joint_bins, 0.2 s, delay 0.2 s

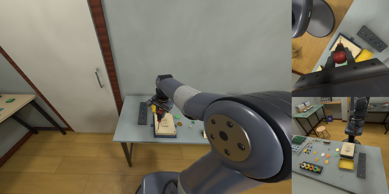R joints -12 11 94 0 75 -128, 412 74 1047, 0 0 -100, 64 77 0, 31. Torso joints 469. Base. Camera 26 155 1504, 77 1 -64, 2 -100 0

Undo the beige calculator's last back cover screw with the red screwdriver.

133 126 130 127 127 206 51 128 128 128 128
